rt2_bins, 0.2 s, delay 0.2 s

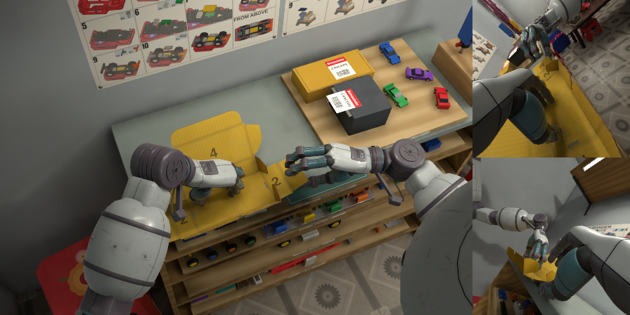R 628 -56 847, 23 82 -53, 13 51 85, 50, tips 26 20 154, 30 91 154, 6 90 154. L 642 146 823, 15 1 -99, -15 99 -1, 56, tips 21 -20 153, 30 -96 154, 6 -96 154. Base. Camera 62 267 1863, 53 -16 -83, -28 -96 0

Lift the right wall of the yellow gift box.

0 131 148 141 109 129 152 164 128 129 127 128 128 128 128 128 128 128 128 128 128 128 128 131 128 128 128 128 128 128 128 128 128 128 128 128
